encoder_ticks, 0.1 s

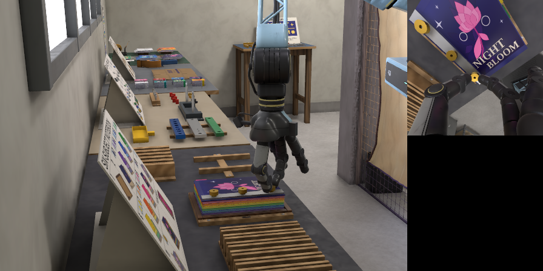R joints -1 55 47 113 -63 42 -151, 534 368 86, 0 1 -100, -52 -86 -1, 13, tips 0 -20 176, 30 115 165, 0 16 177, -30 115 165. Torso joints 589. Camera 561 1594 526, 11 -96 -26, -99 -10 -2
2037,2678,2588,3333,1334,2529,329,13,0,-20,176,30,115,165,0,16,177,-30,115,165,589

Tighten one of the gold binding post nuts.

2014,2661,2557,3331,1364,2510,472,0,0,-15,174,30,110,169,0,12,176,-30,108,170,589
